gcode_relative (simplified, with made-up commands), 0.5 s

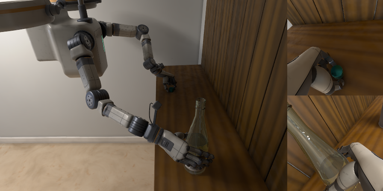R 555 -546 112, 85 34 -41, 38 -93 0, 96, tips 15 -13 123, 21 106 124, 4 107 125, -13 107 122, -28 104 102. L 494 48 14, 20 -28 -94, -81 -58 1, 22, tips 16 -21 124, 16 -72 125, 7 -44 68, -10 -40 60, -21 -39 55. Camera 427 -1026 599, -9 86 -50, 100 7 -7

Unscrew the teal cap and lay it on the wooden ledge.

T1 G91 G1 X-4.8 Y-2.1 Z0.3
T1 M100 (thumb) 0.9 0.5 0.2
T2 G91 G1 X-0.3 Y1.0 Z5.4 A0.0 B0.0 C0.0 S34.6
T2 M100 (thumb) 0.0 5.8 0.0
T2 M100 (index) -0.8 -4.6 0.2
T2 M100 (middle) 0.0 -0.1 0.5
T2 M100 (ring) -0.8 -0.6 1.7
T2 M100 (little) -0.6 -1.1 0.4
